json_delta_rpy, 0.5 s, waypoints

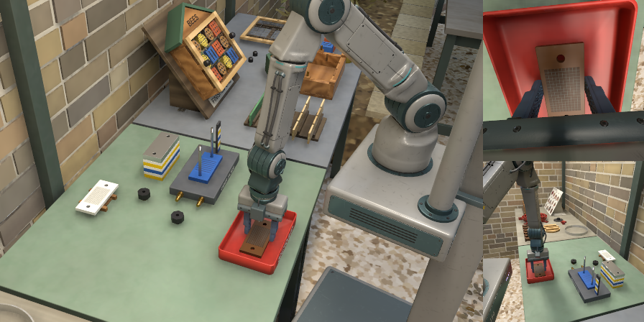R 287 310 19, 0 0 -100, -98 -19 0, 55. Base. Camera -134 1168 944, 40 -70 -60, -85 -52 5

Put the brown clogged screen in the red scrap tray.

{"arm": {"position": {"x": -0.1, "y": -0.3, "z": -1.2}, "rotation": {"roll": -0.1, "pitch": -0.1, "yaw": 0.1}, "grip": 0.63}}
